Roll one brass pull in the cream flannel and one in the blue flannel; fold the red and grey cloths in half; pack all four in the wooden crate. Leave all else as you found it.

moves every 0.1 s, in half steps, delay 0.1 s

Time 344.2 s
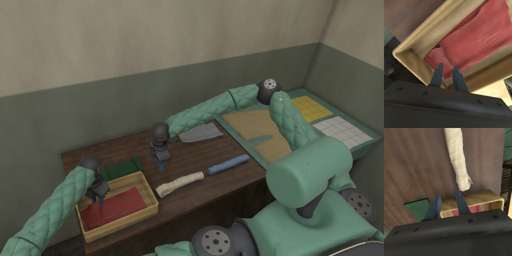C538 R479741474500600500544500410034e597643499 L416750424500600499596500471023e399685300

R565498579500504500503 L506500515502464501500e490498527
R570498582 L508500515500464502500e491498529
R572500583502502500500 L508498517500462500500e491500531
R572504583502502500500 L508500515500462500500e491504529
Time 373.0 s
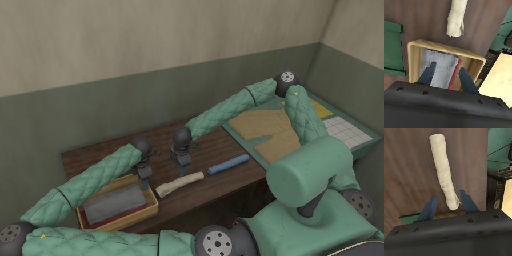C538 R503743470499600501548501412059e613635501 L463742447500600499548500412059e394684340

R572510540 L579510544e512506600
R560510535 L566510535
R547512525 L552512526
R532514515 L535514516500500500500
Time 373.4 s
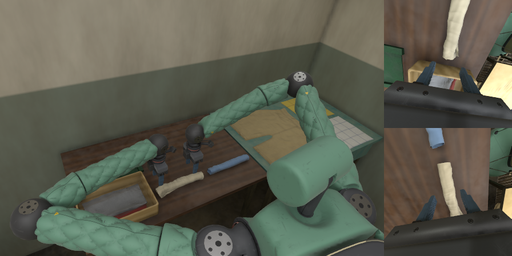C538 R517745478500600500548500412059e627636504 L478745456500600500548500412059e396684359

R523516509 L523516511
R516520508e501516506 L516518506
R514522507 L514520507
R512524505 L512524505
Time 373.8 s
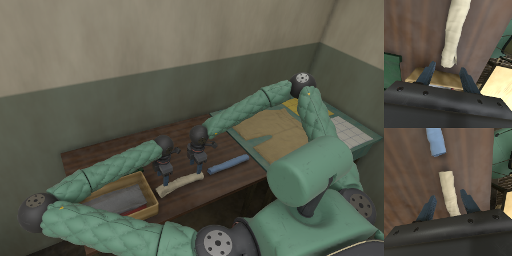C538 R521749480500600500548500412059e631637505 L482749459500600500548500412059e397686366

R511526503 L509526504
R509528502 L509530502
R506528501 L506528501
R504518499 L504516499
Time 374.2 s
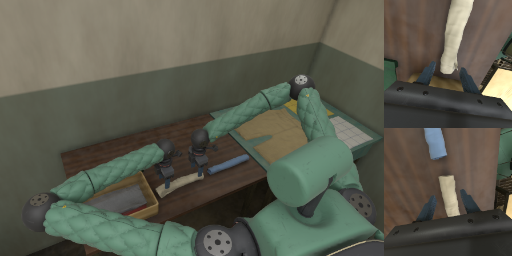C538 R523755481500600500548500412059e632640506 L484755460500600500548500412059e398689369

L503504497
hold
hold
R502510500500500500503 L502510500500500500503e502500508
